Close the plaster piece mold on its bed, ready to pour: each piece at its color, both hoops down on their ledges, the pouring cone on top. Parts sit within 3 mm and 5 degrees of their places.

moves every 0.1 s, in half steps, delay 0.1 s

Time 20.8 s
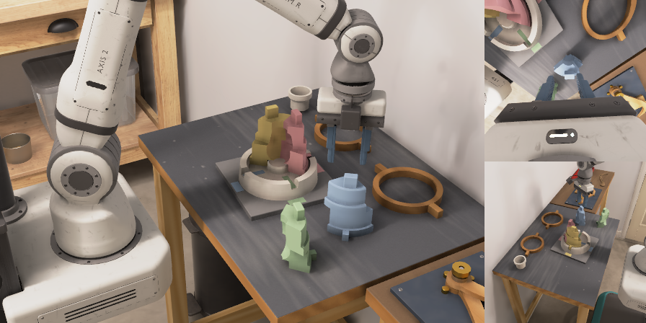C534 R542676508499600500599501485044e461572501

hold
R499502502500500500500
hold
hold
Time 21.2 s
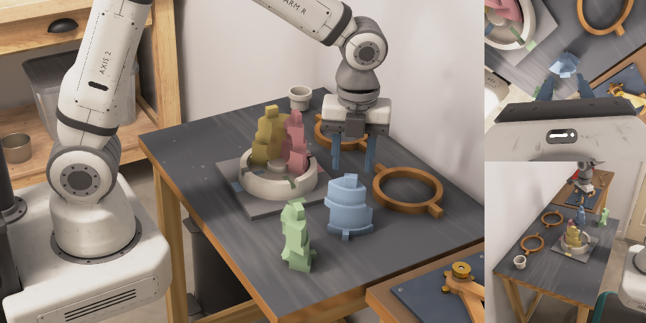C534 R543677506500600500599500483044e462573501

R499516502
R501532503502500501500
R502538501
R500532500500500500460
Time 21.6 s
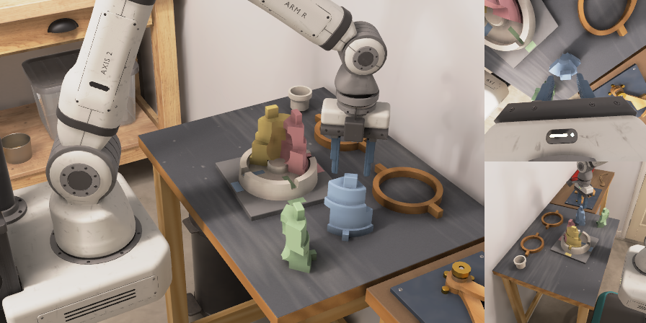C534 R543681507499600500599501483044e464573501

R498522499500500500460
R499514502500500500460
R502506501500500500466
R500502500
